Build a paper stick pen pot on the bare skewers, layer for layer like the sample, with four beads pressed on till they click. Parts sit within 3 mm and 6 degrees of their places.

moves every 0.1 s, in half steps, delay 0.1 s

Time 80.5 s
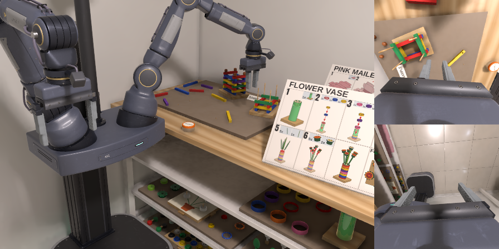C522 R434585437500600500429500430110e379515492 L568614621501600500415501448028e498519615

L442544488499536501500
L445548488500538500500
L448550488500536500500
L449554489500538500500
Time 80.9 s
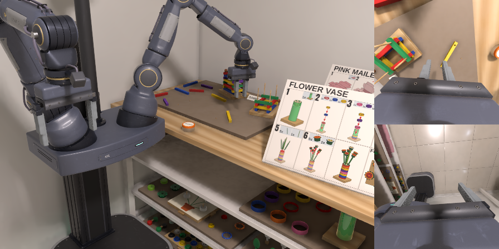C522 R434585437500600500429500430110e379515492 L557624618500600500404500472028e494518615

L452554492500536500500
L459556493500534500500
L470552496500530500500
L483532497500520500500
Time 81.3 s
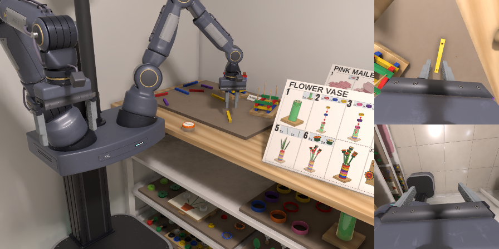C522 R434585437500600500429500430110e379515492 L549635616500600500400500494028e495518616

hold
hold
L499498501
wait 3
L499500501
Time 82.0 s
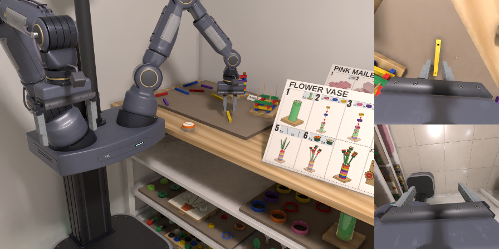C522 R434585437500600500429500430110e379515492 L548638616500600500400500500028e497519616

hold
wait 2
L499514501
L497528500
L496530501501500501500
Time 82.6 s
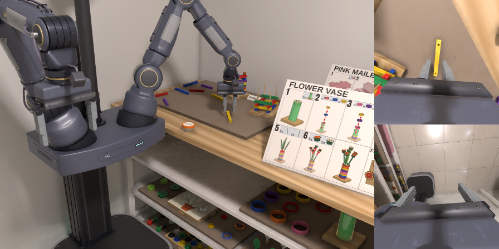C522 R434585437500600500429500430110e379515492 L548640616500600500400500500028e499520616

L499522501
L499512501
hold
hold
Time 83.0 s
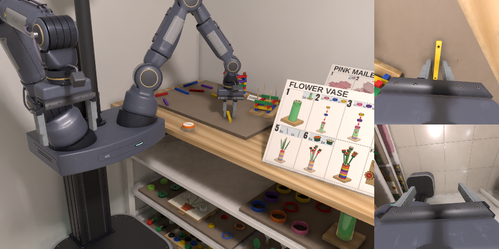C522 R434585437500600500429500430110e379515492 L548644616500600500400500500028e502522616

hold
L497498500500500500481
hold
hold
hold
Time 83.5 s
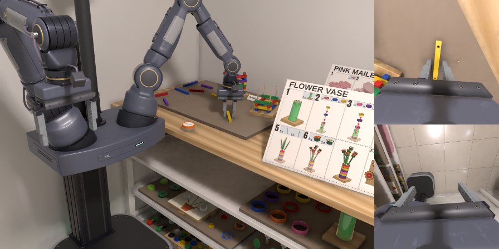C522 R434585437500600500429500430110e379515492 L548644616500600500400500500013e502522616

L499494501
L504468504499504499500
L514440508499510499500
L533424521499518499500
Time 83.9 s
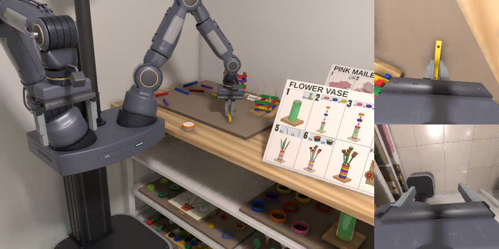C522 R434585437500600500429500430110e379515492 L548642617500600500400500501011e500521616

L551420531500524500500
L565422539500528500500
L570428540500528500500
L573432543500528500500
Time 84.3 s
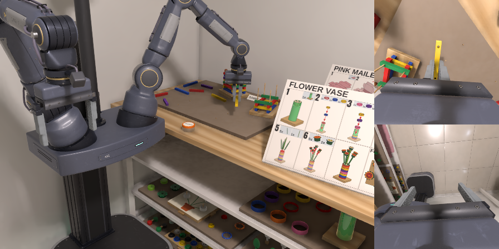C522 R434585437500600500429500430110e379515492 L560624623500600500402500519011e497519617

L574436545500528500500
L578442546500528500500
L580450547500528500500
L568478542501524499500
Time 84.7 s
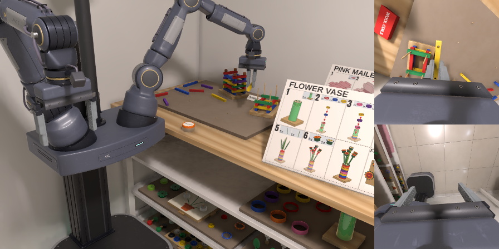C522 R434585437500600500429500430110e379515492 L574612631500600499407500537011e503523618

L554502533501520499500
L530510518
L511504508499504499500
hold
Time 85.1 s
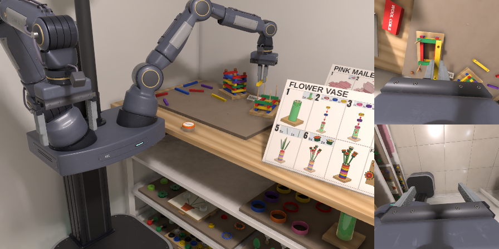C522 R434585437500600500429500430110e379515492 L586611638499600500413500550011e513531621

hold
L497498500501500499500
hold
L497500500
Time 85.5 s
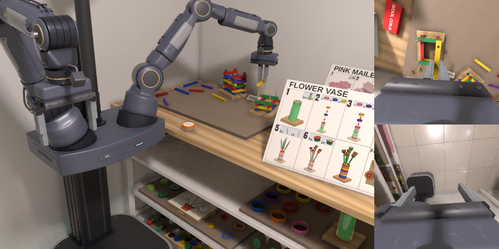C522 R434585437500600500429500430110e379515492 L586611638500600499413500550011e512531621

L497502497
L497508497
L497514500
L497522503503500500500
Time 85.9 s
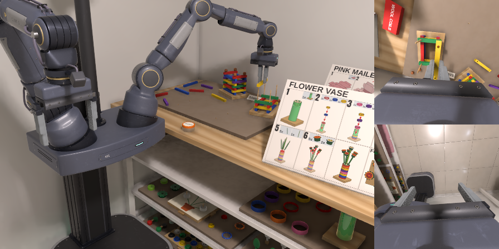C522 R434585437500600500429500430110e379515492 L586612638500600500413500550011e512531621

L499530501
L499536499500500500500
L497540500
L497540500
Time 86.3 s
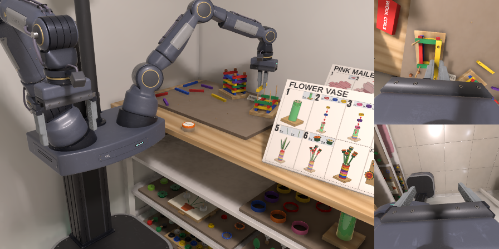C522 R434585437500600500429500430110e379515492 L586618638500600501413500550011e514532621

L497536500
L499528501
L497520500
L497510500
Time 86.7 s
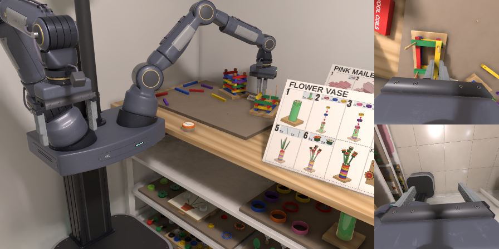C522 R434585437500600500429500430110e379515492 L586626638500600500413500550011e517535622

L497502500
hold
hold
hold
hold
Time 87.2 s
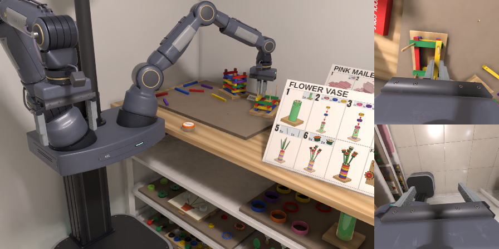C522 R434585437500600500429500430110e379515492 L586627638500600500413500550011e517535622

hold
L497496497
hold
L497498500
hold
L497498500500500500517
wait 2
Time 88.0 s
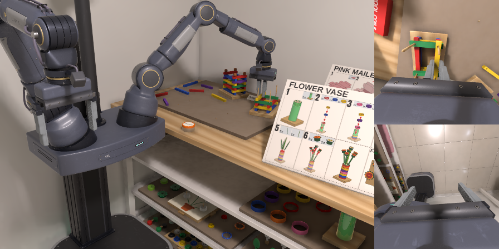C522 R434585437500600500429500430110e379515492 L586627638500600500413500550011e517535622

hold
L499494501
L496470504500496500500
L490446507500492500500
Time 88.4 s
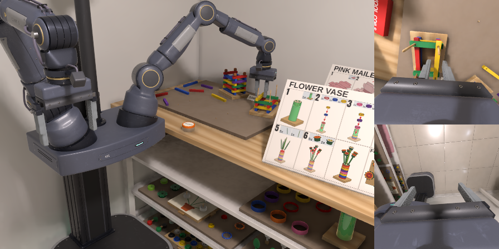C522 R434585437500600500429500430110e379515492 L586627638500600500413500550028e516534622

L471448524499482499500
L451466544499470499500
L438482560500462500500
L438492560500462500500
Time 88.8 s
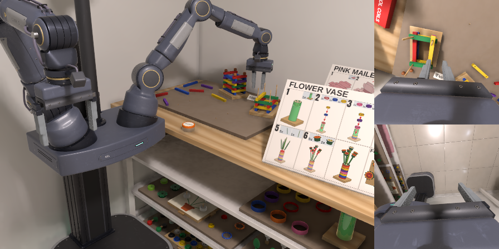C522 R434585437500600500429500430110e379515492 L579618644500600500406500535028e509529622

L437502559500462500500
L438506557500464500500
L438508560500464500500
L438510557500464500500
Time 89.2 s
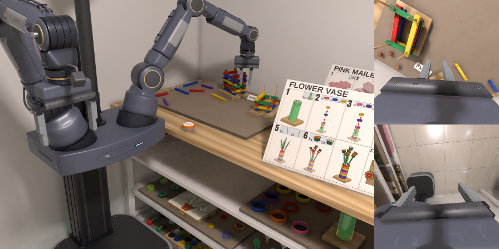C522 R434585437500600500429500430110e379515492 L567618656500600500400500509028e503526624

L437516559500464500500
L438520557500464500500
L440526559500464500500
L444530554500464500500
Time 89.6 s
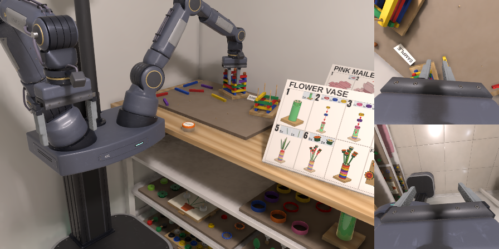C522 R434585437500600500429500430110e379515492 L554622668501600500402501482028e501525626

L448538550500464500500
L451548544500464500500
L462554533500466500500
L475556523500470500500e513524527
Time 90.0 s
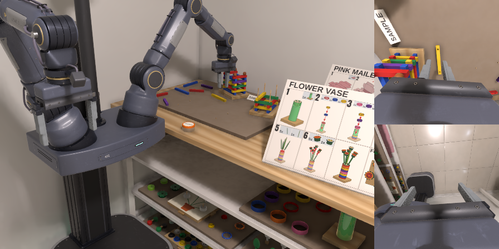C522 R434585437500600500429500430110e379515492 L544631679501600500410500457028e503528630

L487536513501482501500
L494512503
L499498499500500500500
hold
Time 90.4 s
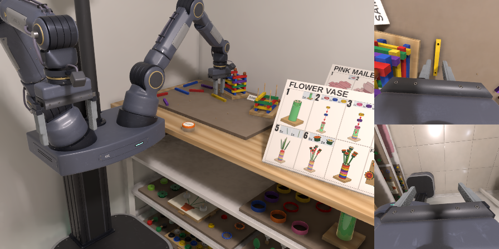C522 R434585437500600500429500430110e379515492 L542638680500600500415500447028e504530632

hold
L500512500
L499526501
L497528500
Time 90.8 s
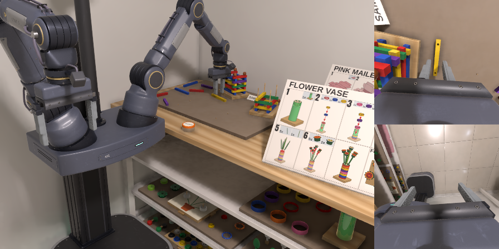C522 R434585437500600500429500430110e379515492 L542638681500600500415500447028e504531632

L497520500
L499510499
L499504499
hold
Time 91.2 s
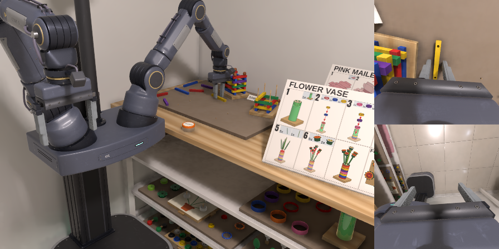C522 R434585437500600500429500430110e379515492 L542643681500600500415500448028e506533634

hold
L499498501500500500481
hold
hold
hold
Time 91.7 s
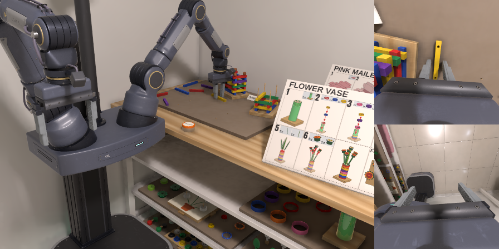C522 R434585437500600500429500430110e379515492 L542643681500600500415500448028e506533634

hold
hold
L499494499
L500468497500506500500
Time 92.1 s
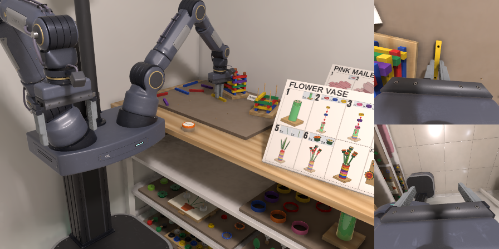C522 R434585437500600500429500430110e379515492 L542643681500600500415500448011e506533634

L503438494500514500500
L515416484500524500500
L529410473500532500500
L546416459500536500500
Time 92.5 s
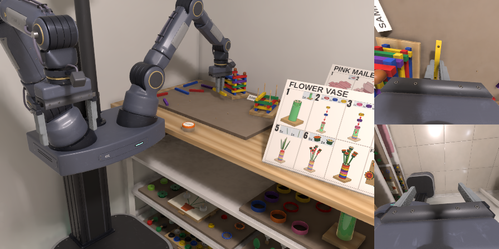C522 R434585437500600500429500430110e379515492 L544631678500600500409500458011e501527629

L556428449500536500500
L563442441500536500500
L567450437499536499500
L572458436499536499500
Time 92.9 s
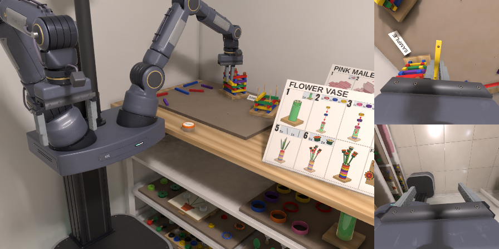C522 R434585437500600500429500430110e379515492 L557616667500600500401500484011e500524624

L572466436500536500500
L574472433500536500500
L577476430500536500500
L577482430500536500500
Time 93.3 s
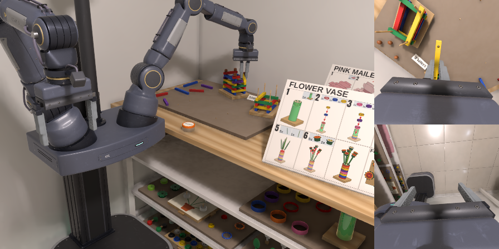C522 R434585437500600500429500430110e379515492 L570610655500600500400500507011e504525623

L576488431500536500500
L577492430499536499500
L573498431499534499500
L564510440500532500500
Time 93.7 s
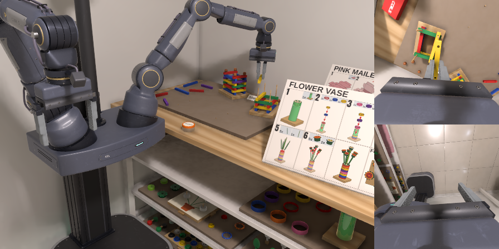C522 R434585437500600500429500430110e379515492 L587608641500600500405500532011e513531621

L550518454500526500500
L528514474499516499500
L507504493
hold
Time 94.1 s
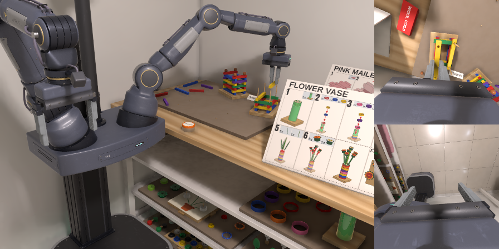C522 R434585437500600500429500430110e379515492 L598611631500600500413500550011e522539619

hold
L497500500
L497504500501500499500
L497512500
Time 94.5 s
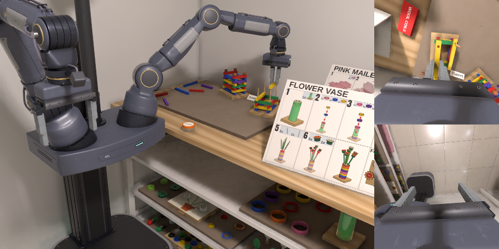C522 R434585437500600500429500430110e379515492 L598611631500600500413500550011e521539619

L497518500
L497526500
L497532500
L497538500
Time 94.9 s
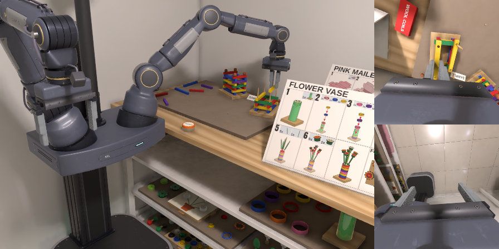C522 R434585437500600500429500430110e379515492 L598616631500600500413500550011e522539619

L497540500
L497538500
L499532501
L499524501500500500500
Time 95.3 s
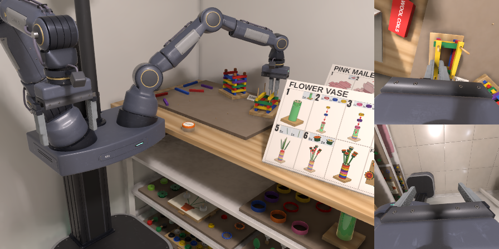C522 R434585437500600500429500430110e379515492 L598625631500600500413500550011e524542620

L496516501
hold
L497500500
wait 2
L497500500500500500517
hold
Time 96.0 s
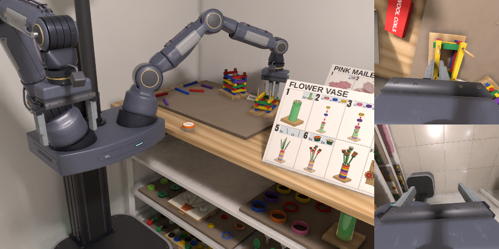C522 R434585437500600500429500430110e379515492 L598627631500600500413500550011e524543620

hold
hold
hold
hold
L497478503500498500500
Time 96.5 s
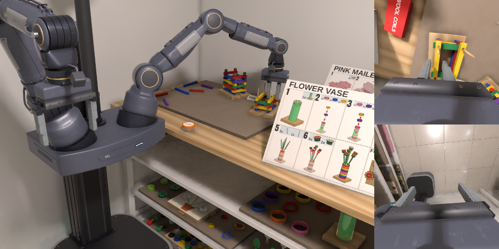C522 R434585437500600500429500430110e379515492 L598627631500600500413500550028e524543620

L493448507500494500500
L480428526500488500500
L461430551500480500500
L446440575500472500500
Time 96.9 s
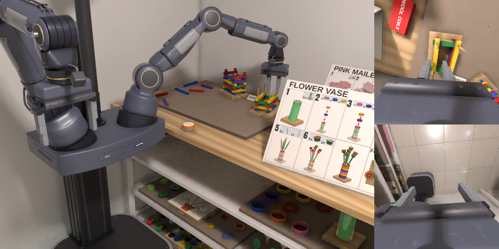C522 R434585437500600500429500430110e379515492 L595617634500600500410500544028e520538621

L437452584500470500500
L437462587500470500500
L434466590500470500500
L433472591500470500500
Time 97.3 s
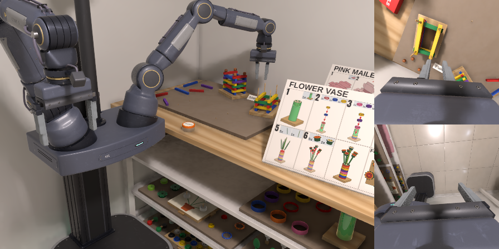C522 R434585437500600500429500430110e379515492 L585609649500600500404500527028e513532624

L433476591500472500500
L434482590499472501500
L434484593500470500500
L433488594500470500500
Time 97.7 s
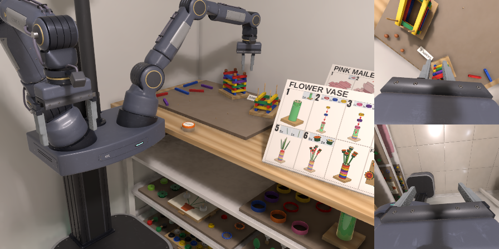C522 R434585437500600500429500430110e379515492 L571604668500600500400500506028e507530627

L433492594500470500500
L432500593501470501500
L433504591501470501500
L433510591500470500500
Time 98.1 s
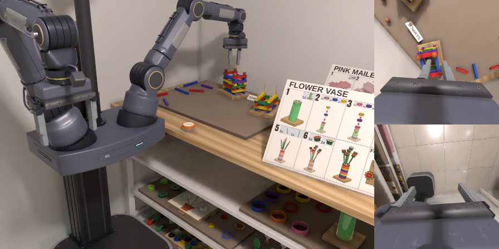C522 R434585437500600500429500430110e379515492 L558603688500600500401500484028e504531633

L433516594500470500500
L436526591500470500500
L436536588500470500500
L439548583500470500500
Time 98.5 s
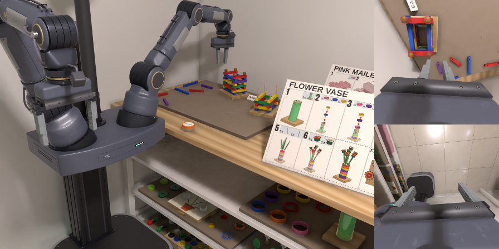C522 R434585437500600500429500430110e379515492 L543607709500600499408499460028e503540645

L444560577501470499500
L453574566503470500500
L461586551501472501500
L472594537500472500500
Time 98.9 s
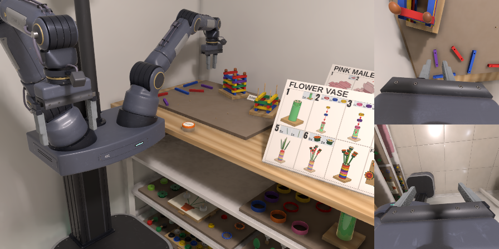C522 R434585437500600500429500430110e379515492 L533619723500600500418500443028e502548653

L482592521501474499500
L493566507501482499500
L497530500
hold
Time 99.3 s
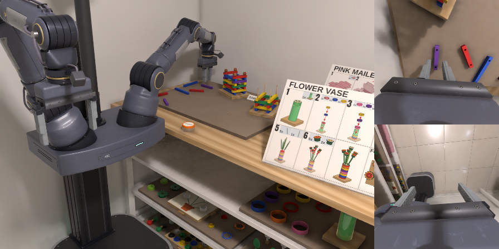C522 R434585437500600500429500430110e379515492 L529638729500600499429500429028e503557658

hold
L499498499500500500500
L500506500
L500518500
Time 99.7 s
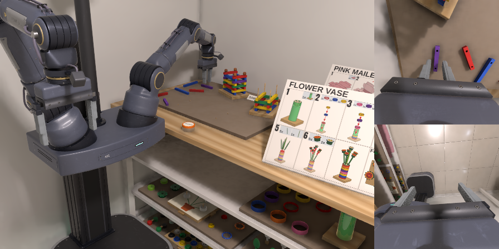C522 R434585437500600500429500430110e379515492 L529638729500600500429500429028e503557658

L499526499
L499526499
L499516499
hold
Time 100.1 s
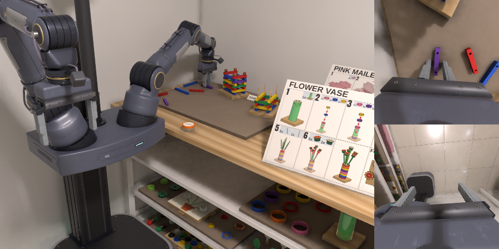C522 R434585437500600500429500430110e379515492 L529643729500600500429500429028e503560659

hold
hold
L499498499500500500481
hold
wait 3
